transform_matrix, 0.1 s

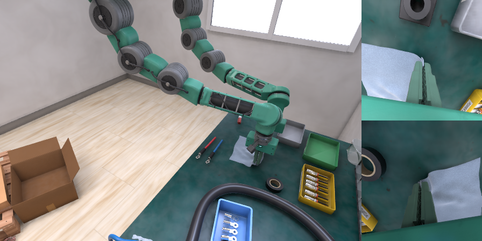R 587 -52 794, 6 0 -100, -100 -6 -6, 3. L 578 113 794, 5 0 -100, 100 6 5, 3. Base. Camera 677 -754 1439, -47 67 -57, 81 59 3
right matrix: 0.057 -0.997 0.056 0.587 -0.998 -0.057 0.003 -0.052 0.001 -0.056 -0.998 0.794; gripper: 0.003
left matrix: -0.058 0.997 0.052 0.578 0.998 0.058 0.001 0.113 -0.002 0.052 -0.999 0.794; gripper: 0.003
base: 0.000 0.000 0.000

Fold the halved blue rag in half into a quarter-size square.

right matrix: 0.058 -0.998 0.016 0.548 -0.998 -0.058 0.000 -0.053 0.001 -0.016 -1.000 0.836; gripper: 0.005
left matrix: -0.057 0.998 0.011 0.539 0.998 0.057 0.002 0.109 0.001 0.011 -1.000 0.835; gripper: 0.005
